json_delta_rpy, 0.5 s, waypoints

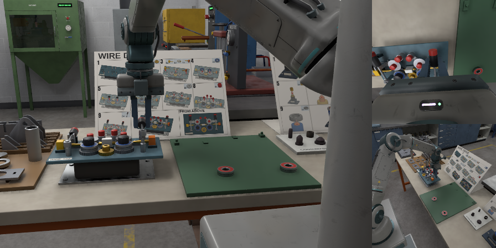R 606 274 113, 1 1 -100, -3 -100 -1, 19. Base. Camera -304 320 358, 95 -17 -27, -17 -98 -1

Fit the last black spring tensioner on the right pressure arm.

{"arm": {"position": {"x": 0.1, "y": 0.4, "z": -16.7}, "grip": 0.10}}
